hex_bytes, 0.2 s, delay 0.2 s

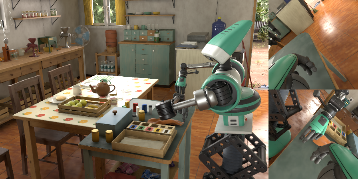R 347 669 2000, -1 100 1, -34 0 -94, 52, tips 15 14 124, 24 80 125, 7 80 125, -10 40 66, -21 39 59. L 332 768 1812, 3 100 6, -35 7 -93, 45, tips 20 -18 124, 24 -78 125, 6 -78 125, -10 -40 66, -21 -39 60. Base. Camera 1594, -1 29 96, 100 2 0

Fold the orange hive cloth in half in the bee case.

80080080080080080076F8008008008008008008008008008008008008008008007E98E67797AC7F680293B7FF7F28007F381880080081B7F38017F47F8800800800800800800
